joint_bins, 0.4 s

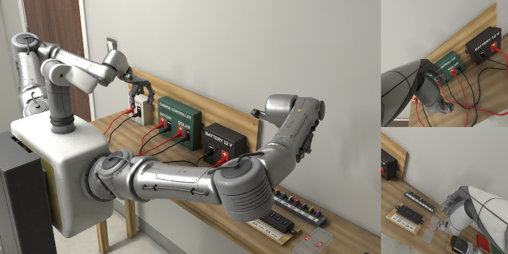R joints 115 106 -103 103 -82 61 -160, 545 -446 1199, 0 0 -100, 100 0 0, 25, tips 15 30 134, 26 71 135, 7 71 135, -11 44 71. L joints 106 93 -100 138 68 -61 76, 557 300 1134, 0 0 -100, -100 0 0, 64, tips 12 -11 134, 26 -91 136, 7 -91 135, -11 -44 71. Torso joints 726. Base. Camera -428 -1021 1859, 62 64 -45, 72 -69 1

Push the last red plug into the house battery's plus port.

done
